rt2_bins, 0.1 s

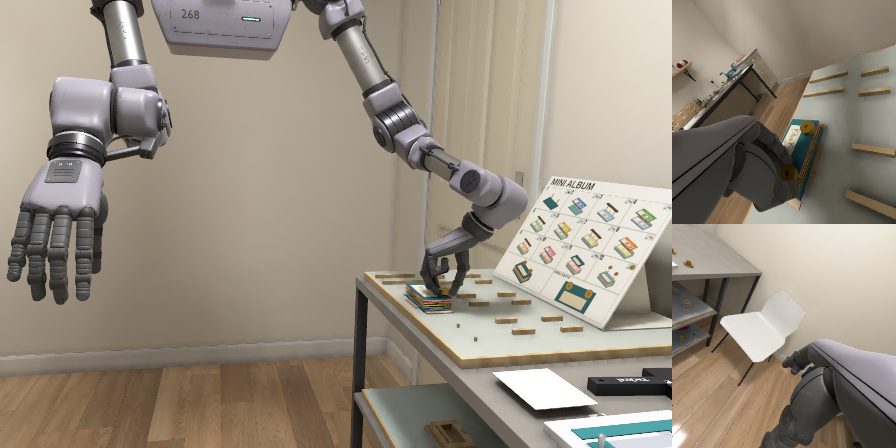R 606 -172 991, 0 0 -100, 100 0 0, 96, tips 15 -12 123, 26 105 124, 5 106 125, -16 106 122, -40 102 103. L 271 442 863, 0 0 -100, 67 75 0, 18, tips 16 -30 124, 22 -64 126, 5 -61 126, -12 -43 56, -28 -40 51. Base. Camera 1258 -31 1154, -96 23 -15, 23 97 3

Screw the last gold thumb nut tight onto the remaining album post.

0 128 128 128 128 128 128 0 128 128 128 128 128 128 128 128 128 128 128 128 128 128 128 128 128 129 129 128 171 206 128 128 128 128 128 128 128 128 128 128 128 128 128 128 128 128 128 128
